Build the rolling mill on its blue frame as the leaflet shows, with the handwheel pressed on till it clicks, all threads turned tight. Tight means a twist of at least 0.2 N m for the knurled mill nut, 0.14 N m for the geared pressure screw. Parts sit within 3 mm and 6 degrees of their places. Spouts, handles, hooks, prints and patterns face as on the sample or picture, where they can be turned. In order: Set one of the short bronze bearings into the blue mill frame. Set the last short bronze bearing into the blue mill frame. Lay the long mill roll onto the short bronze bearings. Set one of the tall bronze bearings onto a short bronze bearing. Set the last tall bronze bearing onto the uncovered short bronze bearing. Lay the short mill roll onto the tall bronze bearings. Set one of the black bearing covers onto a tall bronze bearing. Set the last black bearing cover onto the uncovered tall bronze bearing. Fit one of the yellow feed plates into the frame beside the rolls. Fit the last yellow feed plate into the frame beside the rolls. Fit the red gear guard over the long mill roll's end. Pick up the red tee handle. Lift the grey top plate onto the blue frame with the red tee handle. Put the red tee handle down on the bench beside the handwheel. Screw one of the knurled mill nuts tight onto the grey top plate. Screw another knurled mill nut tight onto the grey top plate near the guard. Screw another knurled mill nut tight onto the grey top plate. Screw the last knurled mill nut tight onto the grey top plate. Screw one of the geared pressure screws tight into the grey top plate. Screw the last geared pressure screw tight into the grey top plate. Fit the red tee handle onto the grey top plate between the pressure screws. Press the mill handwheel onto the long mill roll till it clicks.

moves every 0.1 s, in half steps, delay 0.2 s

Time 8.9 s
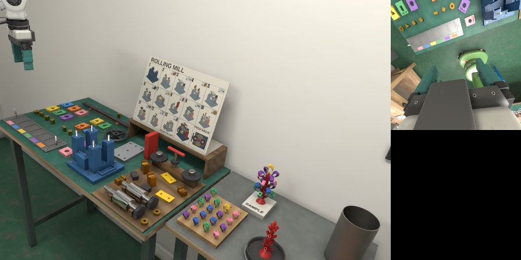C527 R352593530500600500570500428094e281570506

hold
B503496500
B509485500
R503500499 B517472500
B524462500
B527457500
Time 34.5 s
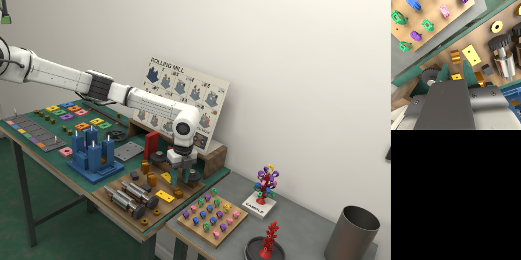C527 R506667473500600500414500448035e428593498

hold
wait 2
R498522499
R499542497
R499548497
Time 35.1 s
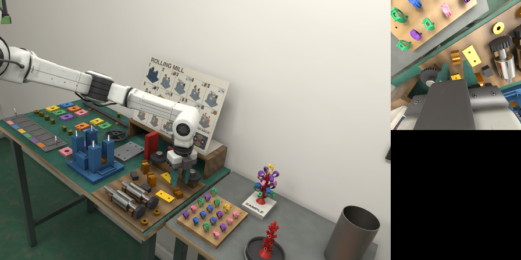C527 R506667473500600500415500448035e428594497

R500540500
R500526500
R500508500
hold
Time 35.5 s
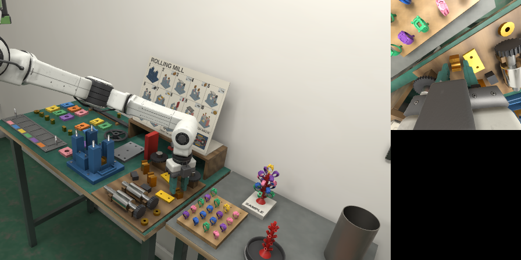C527 R505676473500600500415500448035e428598495

R500498500500498500465
R500500500
hold
hold
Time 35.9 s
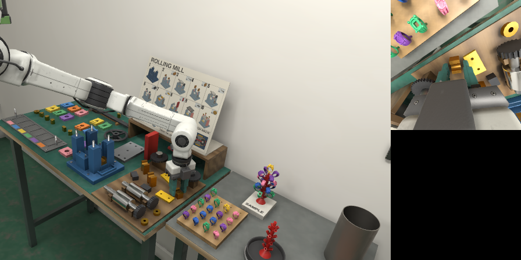C527 R506677473500600500415500447035e428598495

hold
hold
hold
hold
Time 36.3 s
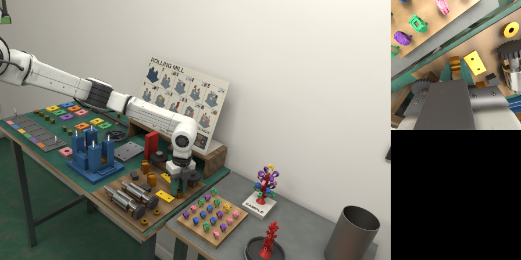C527 R505677473500600500415500447023e428598495

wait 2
R500478500500502500500
R496456502500504500500
R480438509500512500500e482468534
R459430517500522500500
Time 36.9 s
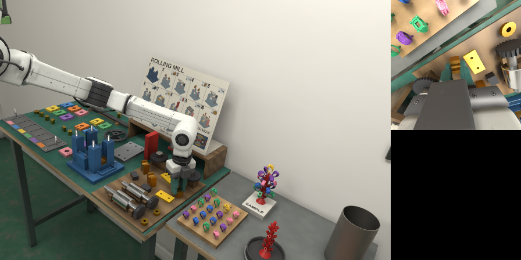C527 R505675473500600500414500448022e428598495

R438430528500528500500
R423436535499530502500
R415442540499532502500
R411448539499532502500e417468548
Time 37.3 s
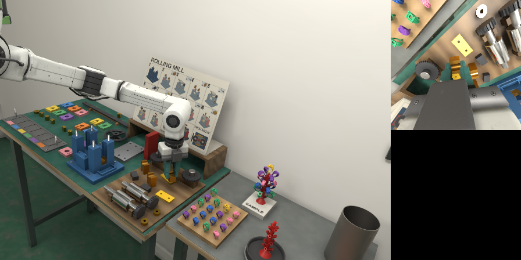C527 R493659479501600500406501465022e416590507

R409452538501532503500e412464545
R408456540500532500500e410466537
R407458542500532500500
R406460543499532502500
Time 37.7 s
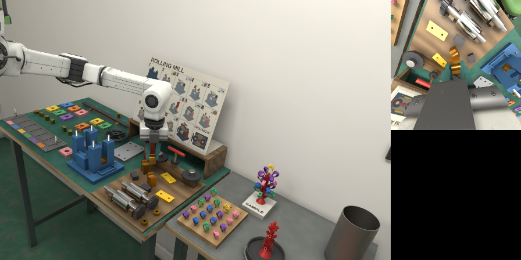C527 R477650486500600500401500486022e402585514

R406464543499534502500
R405466541499534502500
R404466542502532501500
R406468543500532500500e396462498
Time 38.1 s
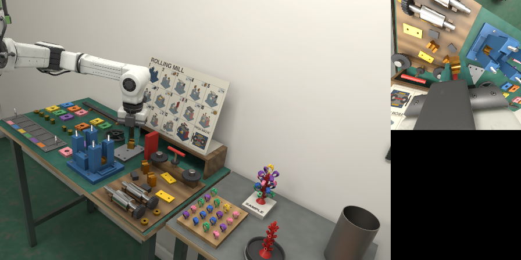C527 R457642495500600500400500510022e380579520

R406472543500532500500e396462491
R404476542499532502500e395466483
R401482543499532502500e396470474
R403486544500530500500e398486464
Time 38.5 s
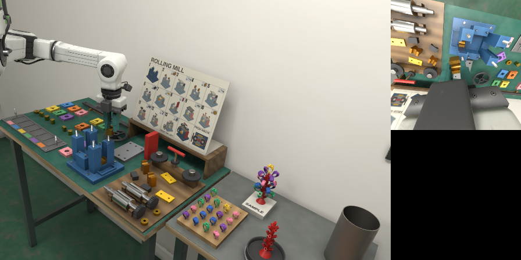C527 R436635504501600500406500533022e358571519

R406496543500530500500e407498457
R413510539500528500500
R442524526502522501500
R471530513502514501500
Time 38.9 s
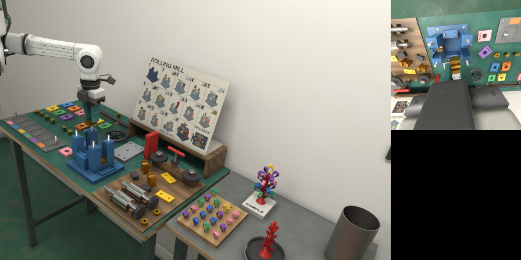C527 R414634515501600500417501556022e331568510

R491520504
R497506501500502500500
R500500500
hold
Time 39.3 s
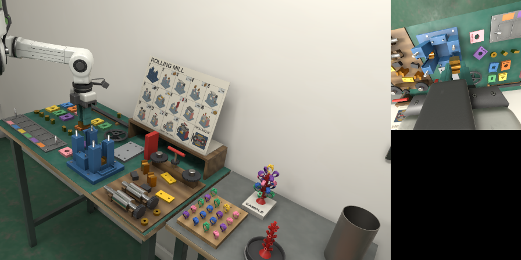C527 R410639516500600500421500561022e328569507

hold
hold
R502514501499500502500
R502530501
R502534501
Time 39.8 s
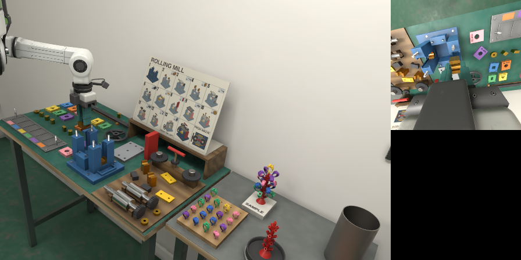C527 R410639517500600500421500561022e328570507

R500528500
R500522500
R501516498
R500508500
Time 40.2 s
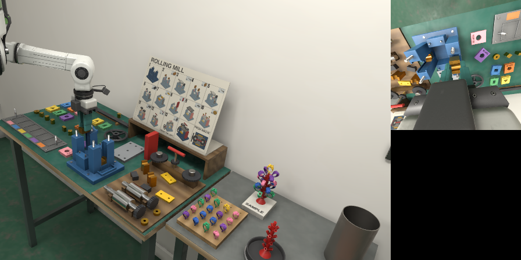C527 R410647517499600500421500561022e329574507

hold
hold
hold
R500506500
R502512501
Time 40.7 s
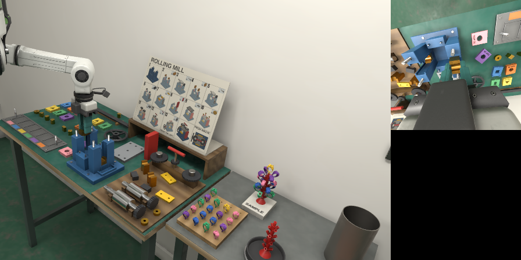C527 R410648517499600500421500561022e329575507

R505508496
R509502494500498500500
R511500493498492499500
R511500493499486497510
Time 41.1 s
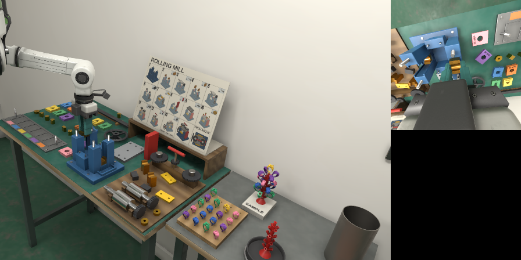C527 R410650517498600500421499561022e330576507

R513500494498484496504
R515500495498482496508
R516500493499478495500
R518500494499476495511
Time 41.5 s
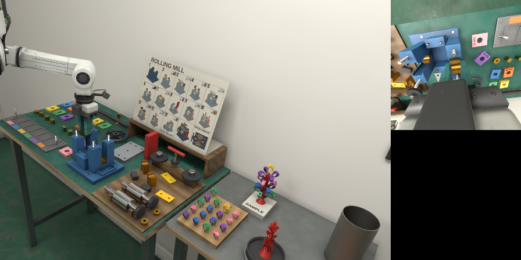C527 R410650517497600500417498555023e331576508

R516500493498478496500
R512500496499480497505
R513500494499482495500
R510500495499484495500
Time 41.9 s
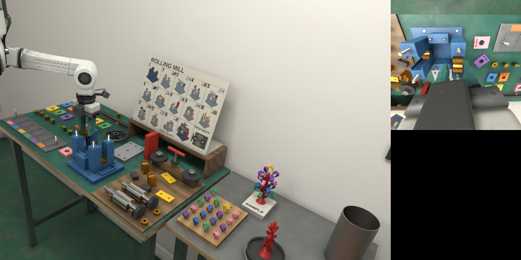C527 R412650517498600500410498543040e332578508

R512500496498484496500
R513500494499484497506
R513502494
R509502494498496496500
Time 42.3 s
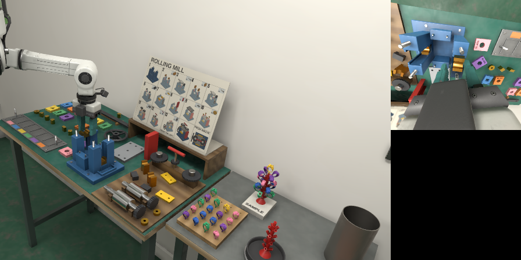C527 R412650517498600500406499533046e332579507

hold
hold
R510506492494498491500
R511512493489498484503
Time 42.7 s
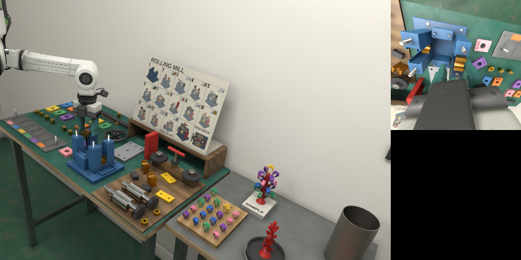C527 R413650517498600500405498531048e332579507

R512518491486500480500
R515522490487500483507
R516528489489498484500
R516530489489498487510
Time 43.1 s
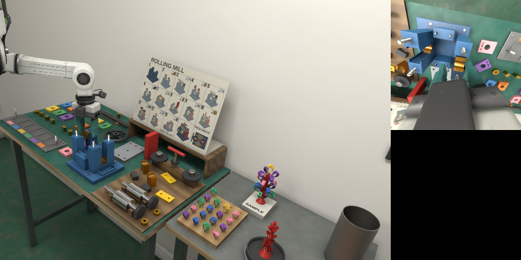C527 R413653517506600494405508531048e329583504

R512532488
R511532490497500493503e502518492
R513532489495500492500
R511528493492498490504
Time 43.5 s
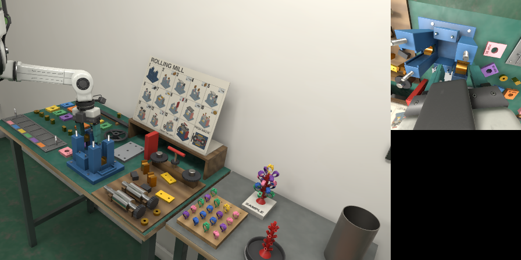C527 R414659517512599489406514530063e329588501

R511518493485498482500
R509506494480498471506
R509504494476498467500
R505504499476500469504
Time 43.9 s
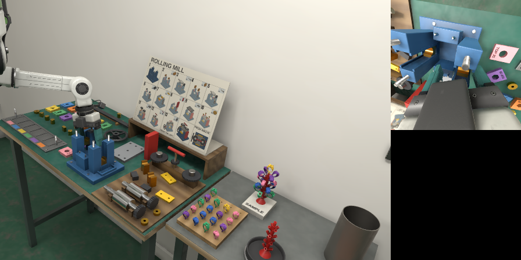C527 R416663516521596483407525529073e328592499

R504504500484500481500
R499502502
R499500502499500497500
R497498501
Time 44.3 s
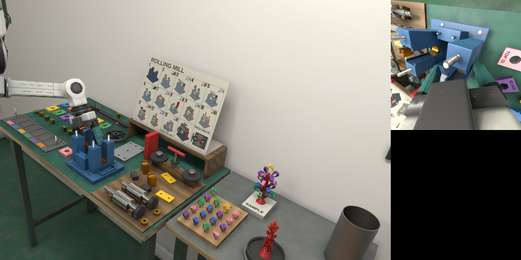C527 R416664516536588470413543523079e325600491

R496498502
R496496502502500501500
R499490502506500506500
R501482498512500514500
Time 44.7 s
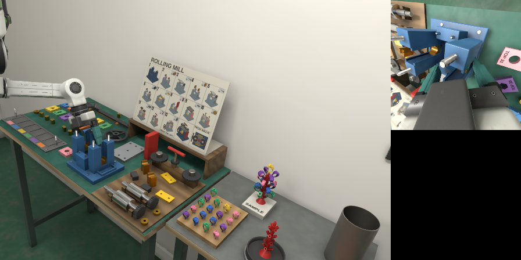C527 R415664517537588471413544524079e325601491

R501472498517500522500
R503464499518500528500
R503458499522500530500e523436554
R501456498523500528500e529434553
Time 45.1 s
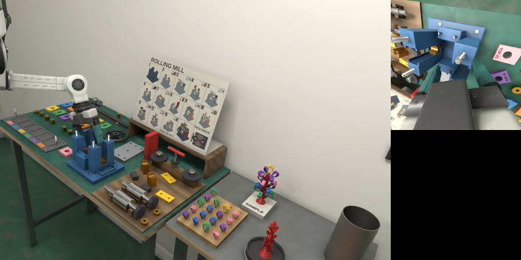C527 R415659517523596481408527528079e326592497

R499454497523500528500
R501450498521498527500
R507438492513490517500
R513426482503480507500
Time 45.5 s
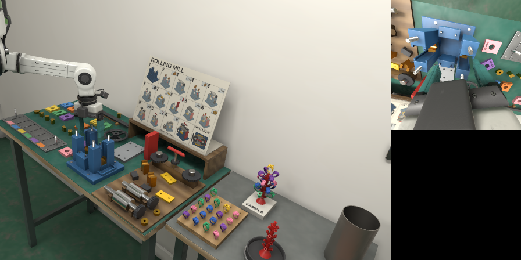C527 R416649516503600498405503530079e333579508

R531438456499470502500
R551462428500462500472
R562488414500458500500
R563508412500458500500e578532522
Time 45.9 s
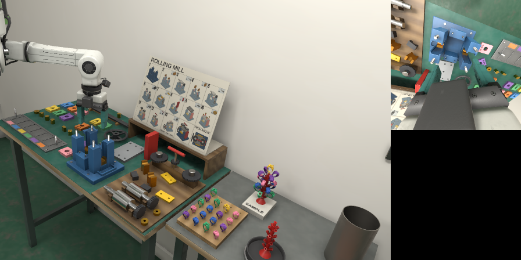C527 R422636507500600500400500509079e340575513

R562522414500458500500e584540516
R560528412500458500500e586550508
R559534414498456499500e590556498
R561538415498456499500
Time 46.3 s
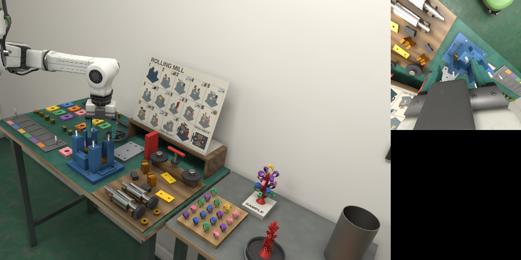C527 R434639491500600500402500482067e353581516

R560542417500458500500
R557546418500458500500
R556548419500458500500
R555550421500458500500
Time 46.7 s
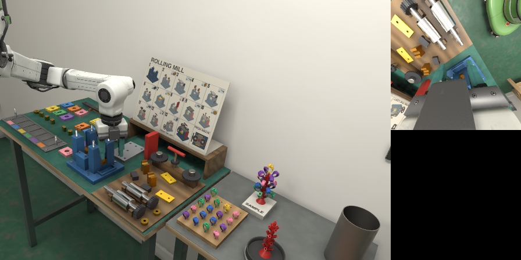C527 R448649471500600500414499449051e377597513

R552554426501458498500
R547558435501462498500
R531552456500474500500
R515540479500484500500
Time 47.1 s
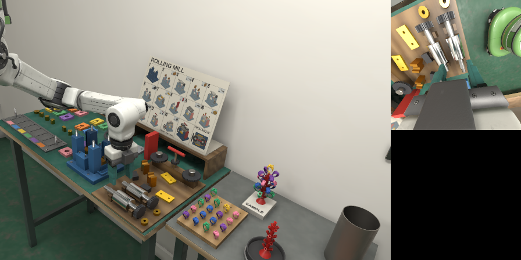C527 R458659457500600500431500428051e389607506

R504522493
hold
R500500500
hold
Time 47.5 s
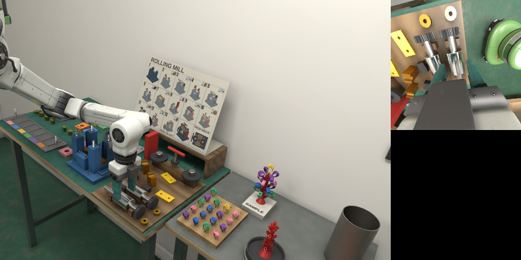C527 R461667452500600500439500421051e394614500

hold
R500512500
R500526500
R501532498
R501532498
R500530500
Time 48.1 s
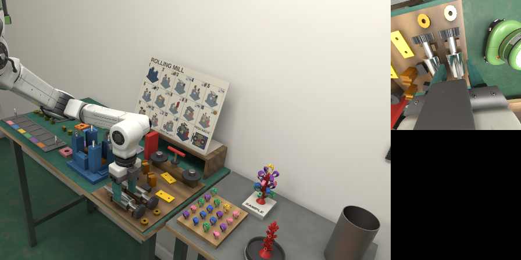C527 R461669452500600500439500421051e393615499

R499526502
R500516500
hold
hold
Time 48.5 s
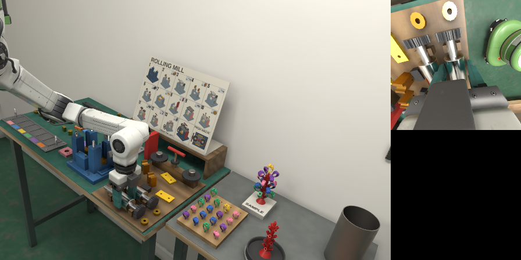C527 R461676452500600500438500421051e392617497

R500498500500500500460
R500498500500500500460
R500500500500500500460
R498500499
R498500499500500500460
R500498500500500500490
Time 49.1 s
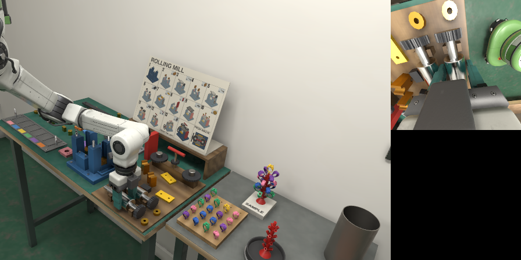C527 R462677452500600500438500421043e392617497

R500498500500500500490
R500498500500500500490
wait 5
R500480500
R500462500
R499444502
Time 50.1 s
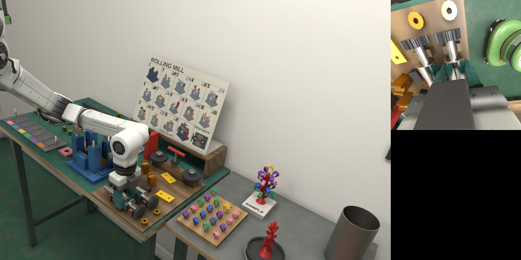C527 R462677452500600500438500421042e392617497

R495428504
R487414518e498464529
R477408530e492436551
R465410549e474424559
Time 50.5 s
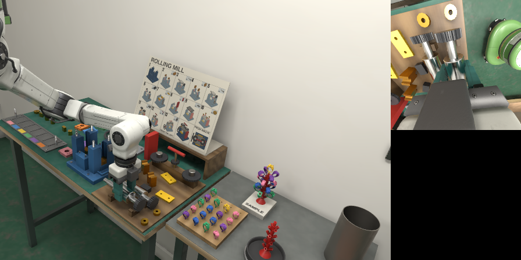C527 R461667453500600500439500421042e393614500

R457418560e455414562
R450428568e436422552
R444436573e419438537
R442442577e410450525
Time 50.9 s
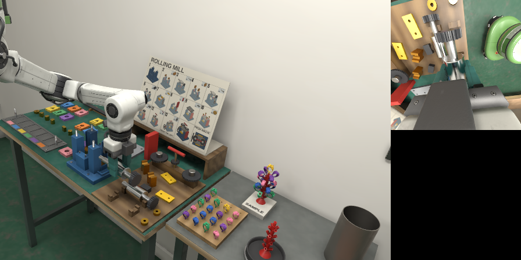C527 R454650462500600500438500421042e388599511

R441448579e404456516
R439456582e400458507
R438464584e398460499
R436472585e401466489
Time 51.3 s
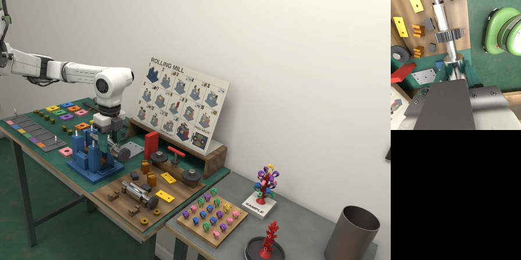C527 R442638478500600500438500421042e369588516

R438480584e407470483
R440498580e416482477
R445514575e428490475
R464526548e456502480
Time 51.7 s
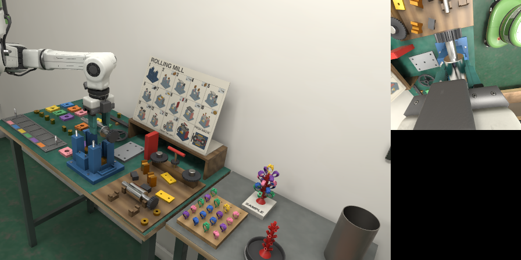C527 R429633496500600500438500421042e348581514

R482530522e479510488
R497518505e496508495
Re498502499
hold
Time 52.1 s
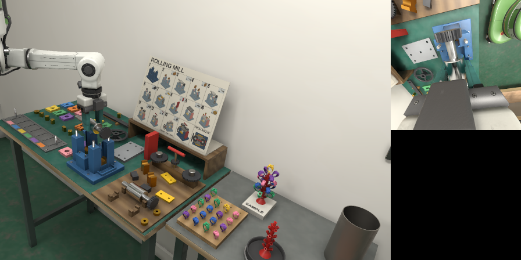C527 R420639507500600500438500421042e338582509

hold
hold
R501516498499500497500
R502542497498500496500
R501562498
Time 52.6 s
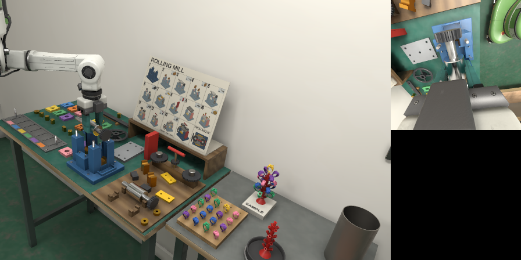C527 R420641508500600500438500421042e338582509

R500566500e501532487
R498570499e503530488
R499566497e503528488
R499552497e505524489
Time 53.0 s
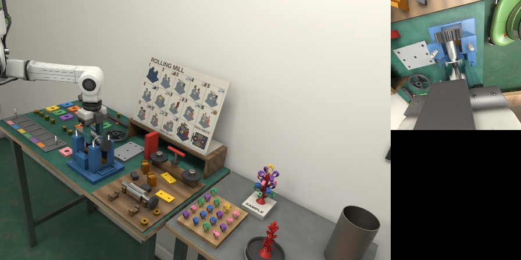C527 R421656507501600499438500421042e337591505

R500536500e502518492
R500522500e503512495
R500514500e502508497
R500504500e501502498
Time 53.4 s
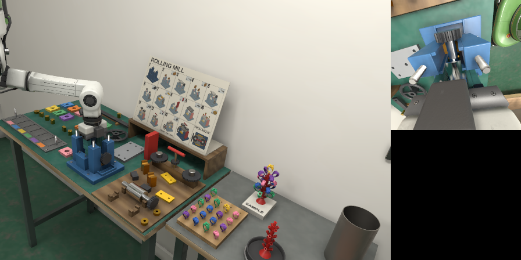C527 R421667507501600499438500421042e338596503

hold
hold
hold
R500492500
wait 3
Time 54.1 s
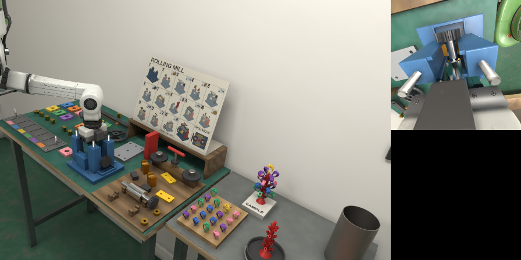C527 R421670507501600499439500421042e338597503

R500500500500500500510
R500500500500500500504
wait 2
R500494500
R501478498
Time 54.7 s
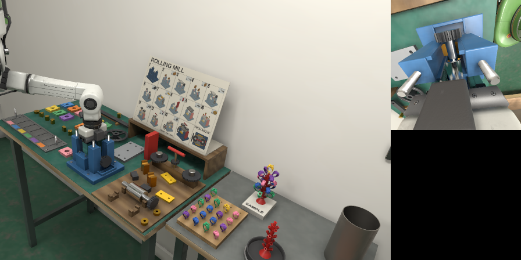C527 R420669507501600499439500421047e338597503

R501460498
R500452500
R500450500
R500448500
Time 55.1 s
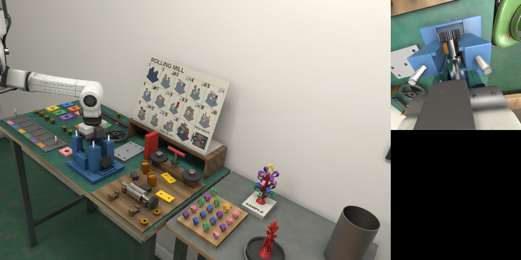C527 R421664507501600499439500421046e338594504

R500448500
R500448500
R501448498
R504448498500502500500
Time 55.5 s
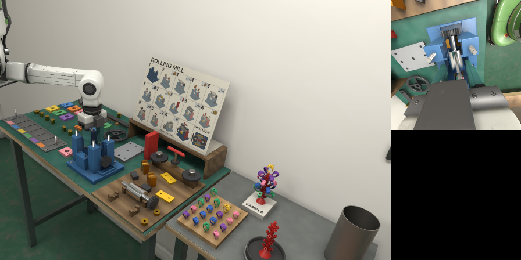C527 R421653507501600499439500421046e337589507

R520450498500506500500
R553458497500512500500
R585470495500518500483
R604484491500522500500e611486541
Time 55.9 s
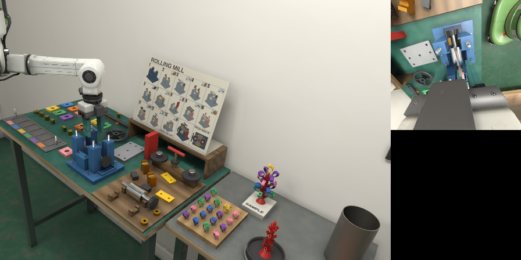C527 R424642507501600499436500423046e343584511

R611498490502522501500
R613510491502522501500
R609524494500524500500
R603540492501524498500
